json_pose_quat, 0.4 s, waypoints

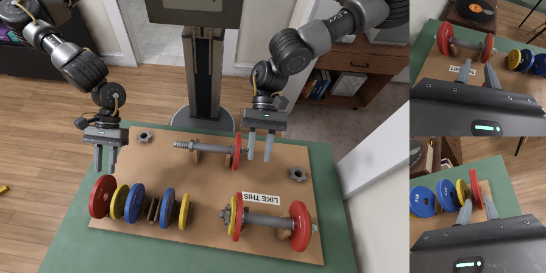R 709 -157 947, 77 0 -64, 1 -100 0, 29. L 638 266 1007, 82 0 -57, 0 -100 0, 31. Camera 921 171 1500, -55 -9 -83, -15 99 -1
{"right": {"position": [0.709, -0.157, 0.947], "rotation": [0.001, -0.906, -0.002, -0.423], "gripper": 0.029}, "left": {"position": [0.638, 0.266, 1.007], "rotation": [0.002, 0.887, 0.002, 0.462], "gripper": 0.031}}

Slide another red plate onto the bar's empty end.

{"right": {"position": [0.746, -0.155, 0.916]}, "left": {"position": [0.638, 0.266, 1.006]}}
